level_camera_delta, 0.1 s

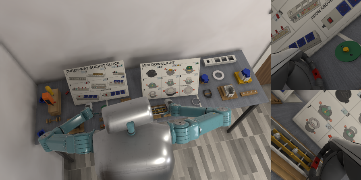R 169 1473 676, 0 100 0, -15 0 99, 14, tips 18 26 107, 17 66 108, 6 45 62. L -390 1502 675, 0 100 0, 27 0 -96, 15, tips 18 -26 107, 18 -66 108, 6 -45 63. Base. Camera 1498, -4 87 49, 100 4 0

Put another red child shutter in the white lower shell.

R499500500500499500486t500503499i501494498m500500500 L500502500500500500485t500496498i501506498m500500500 B500500500
